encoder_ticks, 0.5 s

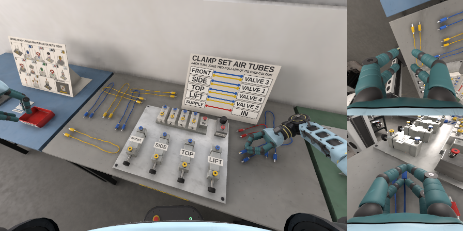R joints 33 61 -53 59 -47 99 146, 376 -337 54, -27 86 -43, 96 29 0, 0, tips 19 -3 132, 19 8 133, -19 6 133, -19 -10 133. L joints 100 76 -93 67 -84 102 -43, 441 547 235, -8 -12 -99, 83 -56 0, 25, tips 19 20 131, 19 -20 131, -19 -20 131, -19 20 131. Torso joints 755. Base. Head -1 52. Camera 128 -1 609, 62 -1 -79, -1 -100 0
2427,2742,1442,2717,1509,3176,3709,0,19,-3,132,19,8,133,-19,6,133,-19,-10,133,3181,2913,993,2806,1088,3211,1561,25,19,20,131,19,-20,131,-19,-20,131,-19,20,131,755,0,0,2048,2038,2638

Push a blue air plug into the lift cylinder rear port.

2428,2743,1443,2717,1511,3179,3710,0,19,13,124,19,-16,120,-19,-17,120,-19,15,120,3180,2912,993,2806,1088,3211,1561,25,19,20,131,19,-20,132,-19,-20,132,-19,21,132,755,0,0,2048,2038,2638
